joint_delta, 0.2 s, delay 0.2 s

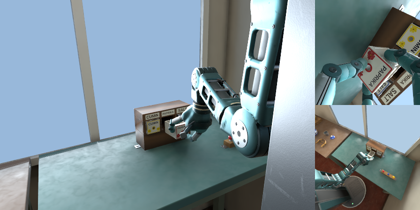R joints -8 -1 111 1 -105 -15, 466 84 96, 64 28 -71, 65 28 70, 41, tips 0 -9 153, 33 19 155, -34 19 155. Torso joints 783. Base. Camera -251 218 430, 95 -6 -30, -7 -100 -4

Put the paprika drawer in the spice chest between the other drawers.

R497497494504533505485t500500500i487492497m513493497
